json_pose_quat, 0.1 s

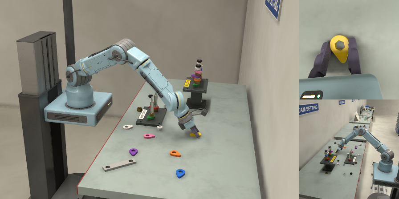R 725 -253 15, 57 7 -82, 13 -99 1, 34. Base. Camera 790 -1773 783, -17 91 -37, 98 20 2
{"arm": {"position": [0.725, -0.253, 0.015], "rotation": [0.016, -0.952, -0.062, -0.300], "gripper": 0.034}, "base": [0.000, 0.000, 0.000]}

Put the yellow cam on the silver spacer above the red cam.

{"arm": {"position": [0.725, -0.252, 0.036], "rotation": [0.019, -0.951, -0.070, -0.300], "gripper": 0.027}}
